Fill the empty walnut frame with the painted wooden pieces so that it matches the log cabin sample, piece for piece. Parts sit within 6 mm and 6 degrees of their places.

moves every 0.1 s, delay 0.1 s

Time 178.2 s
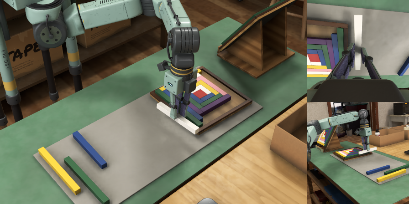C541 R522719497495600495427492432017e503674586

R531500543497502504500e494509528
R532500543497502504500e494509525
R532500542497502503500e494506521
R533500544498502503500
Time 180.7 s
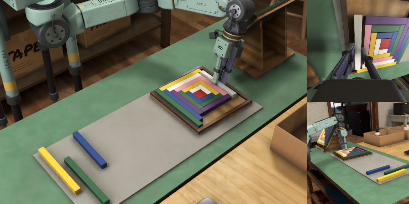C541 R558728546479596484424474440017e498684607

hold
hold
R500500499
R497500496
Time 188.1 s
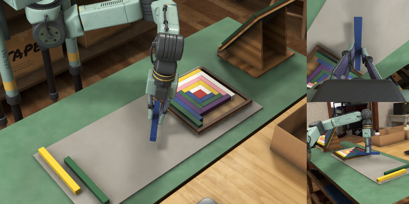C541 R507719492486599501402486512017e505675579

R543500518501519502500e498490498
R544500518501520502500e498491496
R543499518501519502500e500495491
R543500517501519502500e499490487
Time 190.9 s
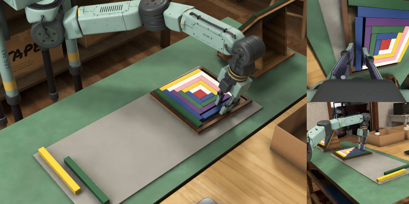C541 R558728512484597520440474576024e505676564

R499500501
R497500504
R495500507e500495511
R496500506
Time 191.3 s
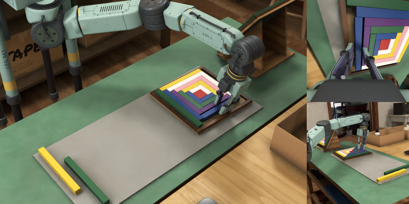C541 R557728513484597520440475576024e505675567

hold
R500500499
R502498497
R503491495
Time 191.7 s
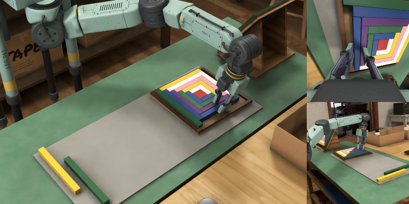C541 R556728514484597520440475576024e505674568

R502485493
R491486490500495500500
R477491486499490499500
R463496481498486498500e499493520
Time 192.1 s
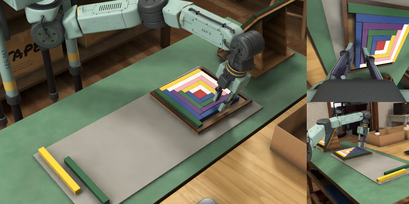C541 R554723510483597519437475573024e504673564

R454497477498483498500e499492519
R449498475498481498500e498493518
R448499474498480498500e498495514
R448500474498480499500e498495510
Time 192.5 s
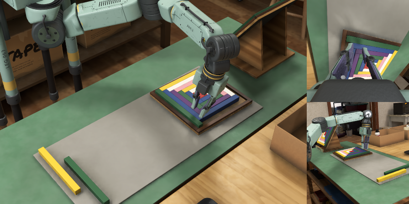C541 R535722501484598513420480557024e504670572

R449500474498480499500e498494505
R449500474498480498500e498493502
R448500474498480498500e498492498
R449500474499481498500e497490494
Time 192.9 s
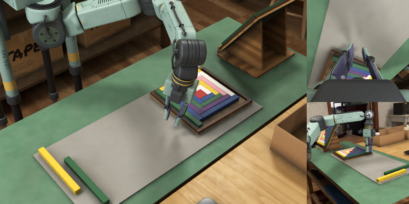C541 R515722490485599506407484533024e503667575

R448500474499480498500e497489490
R450500475499481498500e497489487
R450499474499481498500e500499482
R449500474500481497500e499500477
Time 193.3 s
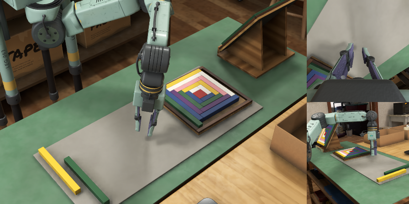C541 R494722480488599501401488506024e502663571

R448500474500480497500e499503472
R450500475500480497500e498502469
R450500475500481498500e495499465
R450500475500481498500e494503461
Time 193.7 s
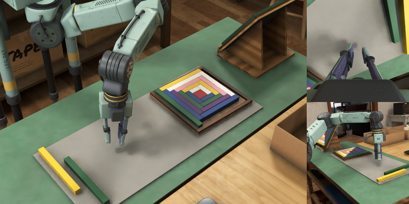C541 R473722469493600499403493478024e501663559

R449500474501480497500e491501459
R451502475501481497500e488503455
R450504475501481498500e485505453
R456506478501483498500
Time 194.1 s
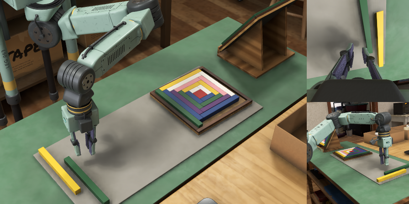C541 R449722458498600499414498450024e495664537

R463508482501486498500
R473508487500490499500
R483506492500493500500
R493503496
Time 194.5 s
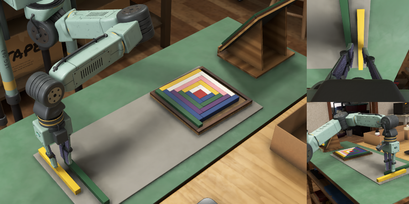C541 R437725452500600500422500437024e490664527

hold
hold
hold
R500500500
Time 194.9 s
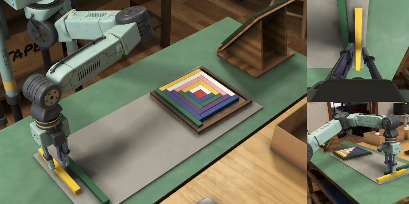C541 R436725452500600500423500436024e489664525

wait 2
R500504500
R500508500
R500511500
R500510500
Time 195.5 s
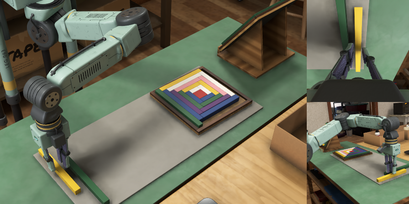C541 R436728452500600500423500436024e489665525

R499506500
hold
hold
R501500500500500500489
hold
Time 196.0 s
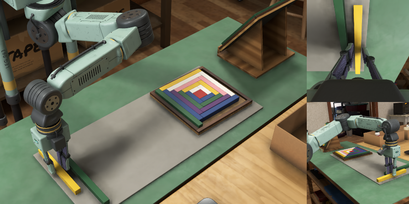C541 R436730452500600500423500436024e490666525

hold
hold
hold
hold
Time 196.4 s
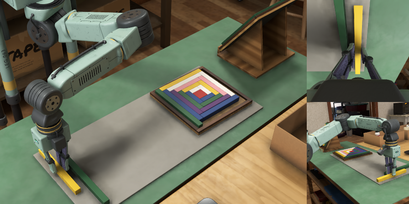C541 R436730452500600500423500436017e490666525

R500498500500500500494
R500488500e497491501
R501478501
R507476505
